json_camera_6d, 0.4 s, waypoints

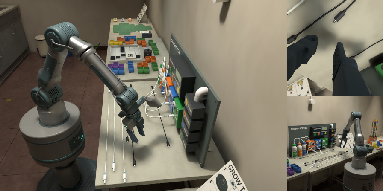R -13 195 1049, 23 74 63, 65 -60 47, 34. Base. Camera 849, 1 -83 -56
{"arm": {"position": [-0.013, 0.195, 1.049], "rotation": [-0.726, -0.298, 0.619, 0.647, -0.601, 0.469], "gripper": 0.034}, "base": [0.000, 0.000, 0.000]}

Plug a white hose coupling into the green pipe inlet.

{"arm": {"position": [-0.062, 0.249, 0.972], "rotation": [-0.368, -0.487, 0.792, 0.889, -0.433, 0.147], "gripper": 0.035}, "base": [0.000, 0.000, 0.000]}
